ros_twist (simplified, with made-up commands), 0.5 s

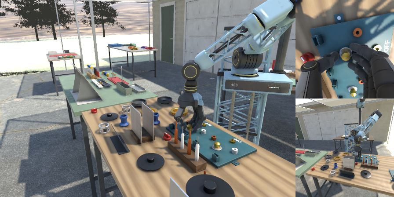R 527 -260 902, -1 0 -100, -58 82 1, 36, tips 0 -28 175, 30 21 177, 0 31 178, -30 21 176. Base. Camera 1430 -121 1362, -88 -34 -33, -36 93 -3

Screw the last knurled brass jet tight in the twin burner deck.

twist: {linear: {x: -0.002, y: 0.003, z: 0.039}, angular: {x: -0.01, y: -0.01, z: -0.02}}
gripper: {position: 0.038}
thumb: {thumb_x: 0.000, thumb_y: -0.006, thumb_z: 0.002}
index: {index_x: 0.000, index_y: 0.010, index_z: 0.001}
middle: {middle_x: 0.000, middle_y: 0.000, middle_z: 0.000}
ring: {ring_x: 0.000, ring_y: 0.012, ring_z: 0.002}
cmd_vel: {linear: {x: 0.000, y: 0.000}, angular: {z: 0.000}}
